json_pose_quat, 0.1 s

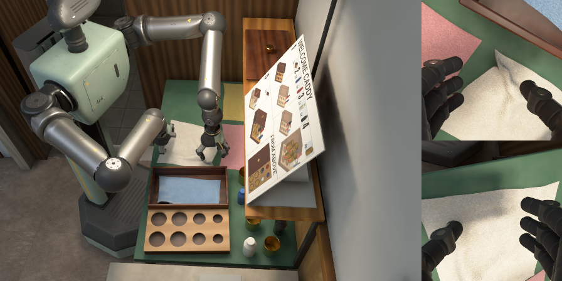R 308 65 866, -16 38 -91, -31 86 41, 63, tips 0 -42 145, 23 39 146, 0 39 147, -23 39 147. L 516 90 869, 0 0 -100, -65 -76 0, 62, tips 0 41 145, 23 -39 147, 0 -39 147, -23 -39 147. Base. Camera 908 -696 2065, -28 55 -78, 89 45 0
{"right": {"position": [0.308, 0.065, 0.866], "rotation": [0.049, 0.171, -0.962, -0.206], "gripper": 0.063, "thumb": [0.000, -0.042, 0.145], "index": [0.023, 0.039, 0.146], "middle": [0.000, 0.039, 0.147], "ring": [-0.023, 0.039, 0.147]}, "left": {"position": [0.516, 0.090, 0.869], "rotation": [0.001, -0.938, 0.346, 0.001], "gripper": 0.062, "thumb": [0.000, 0.041, 0.145], "index": [0.023, -0.039, 0.147], "middle": [0.000, -0.039, 0.147], "ring": [-0.023, -0.039, 0.147]}, "base": [0.000, 0.000, 0.000]}

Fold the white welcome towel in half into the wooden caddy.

{"right": {"position": [0.308, 0.075, 0.867], "rotation": [0.039, 0.155, -0.971, -0.176], "thumb": [0.000, -0.041, 0.145], "index": [0.023, 0.040, 0.146], "middle": [0.000, 0.040, 0.147]}, "left": {"position": [0.509, 0.098, 0.871], "rotation": [0.000, -0.958, 0.288, 0.001], "gripper": 0.063}}
